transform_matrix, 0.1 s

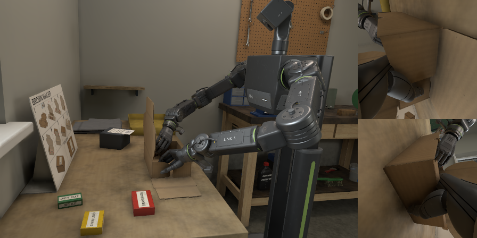R 535 -83 823, 56 6 -83, 0 100 7, 11, tips 14 31 105, 17 53 105, 3 56 104, -11 52 102, -23 53 91. L 550 137 825, 76 2 -65, 2 100 5, 0, tips 9 -33 104, 17 -45 105, 3 -43 105, -10 -42 101, -24 -41 92. Base. Camera 716 1017 1221, -23 -95 -21, -97 22 5
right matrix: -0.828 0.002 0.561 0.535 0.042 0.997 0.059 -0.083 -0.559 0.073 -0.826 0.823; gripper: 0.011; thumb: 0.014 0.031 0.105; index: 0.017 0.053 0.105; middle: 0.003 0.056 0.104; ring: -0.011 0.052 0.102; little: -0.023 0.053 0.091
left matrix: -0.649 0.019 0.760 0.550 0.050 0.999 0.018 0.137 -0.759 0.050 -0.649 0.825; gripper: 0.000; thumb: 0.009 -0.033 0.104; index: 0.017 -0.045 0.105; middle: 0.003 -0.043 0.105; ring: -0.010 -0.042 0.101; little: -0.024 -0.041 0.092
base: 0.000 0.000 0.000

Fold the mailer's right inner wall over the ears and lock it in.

right matrix: -0.793 -0.034 0.608 0.536 0.023 0.996 0.086 -0.082 -0.608 0.082 -0.790 0.818; gripper: 0.000; thumb: 0.013 0.041 0.102; middle: 0.003 0.057 0.104; ring: -0.011 0.050 0.101; little: -0.023 0.054 0.091
left matrix: -0.652 0.017 0.758 0.551 0.051 0.998 0.022 0.138 -0.756 0.053 -0.652 0.822; thumb: 0.012 -0.049 0.097; index: 0.016 -0.036 0.102; middle: 0.004 -0.038 0.103; ring: -0.010 -0.041 0.101; little: -0.024 -0.040 0.092
